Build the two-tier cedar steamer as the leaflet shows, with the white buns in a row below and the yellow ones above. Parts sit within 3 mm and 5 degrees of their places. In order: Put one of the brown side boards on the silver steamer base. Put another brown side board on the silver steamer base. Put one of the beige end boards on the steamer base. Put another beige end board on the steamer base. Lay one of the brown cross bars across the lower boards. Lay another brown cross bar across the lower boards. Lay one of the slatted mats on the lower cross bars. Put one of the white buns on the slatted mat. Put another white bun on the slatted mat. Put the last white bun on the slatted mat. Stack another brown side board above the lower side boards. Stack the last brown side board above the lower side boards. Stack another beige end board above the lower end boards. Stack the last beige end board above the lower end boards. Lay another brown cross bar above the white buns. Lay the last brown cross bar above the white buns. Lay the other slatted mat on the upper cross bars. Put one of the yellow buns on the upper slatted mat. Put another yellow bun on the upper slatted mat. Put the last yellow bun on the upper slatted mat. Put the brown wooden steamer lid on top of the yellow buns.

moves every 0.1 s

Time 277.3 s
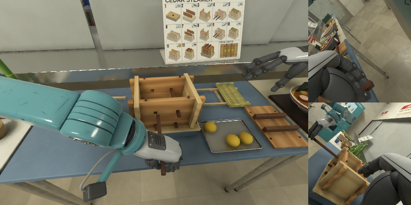C545 R585561336460591504409459508096t515488623i524601626m507606626e630536266 L507587281503600504401503489007t515464625i525442625m507441625e410536289 E495545

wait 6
L500500501
L500499503500497500500
L499499505500495500500
L499499505
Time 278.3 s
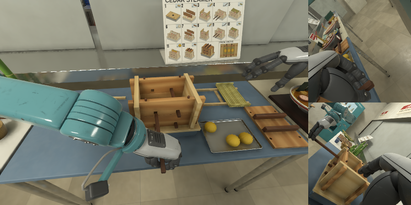C545 R585561336460591504409459508096t515488623i524601626m507606626e630536266 L507587283503600504401503486007t515464625i525442625m507441625e409536289 E495545

L499500506
L500500506
L500500505
L500500505
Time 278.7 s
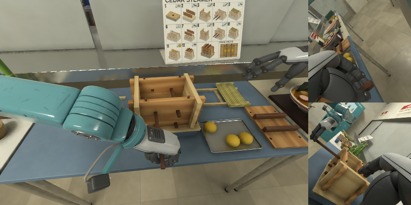C545 R585561336460591504409459508096t515488623i524601626m507606626e630536266 L506587285503600504401503485007t515464625i525442625m507441625e409536289 E495545

L499500506
L499500506
L499500505
L500500503
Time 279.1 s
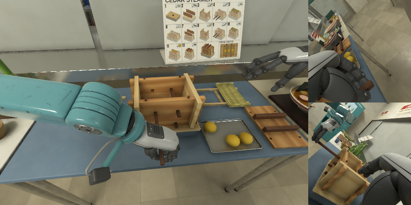C545 R585561336460591504409459508096t515488623i524601626m507606626e630536266 L506587287503600504401503485007t515464625i525442625m507441625e408537289 E495545

hold
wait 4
Lt501487495m499507497
hold
hold
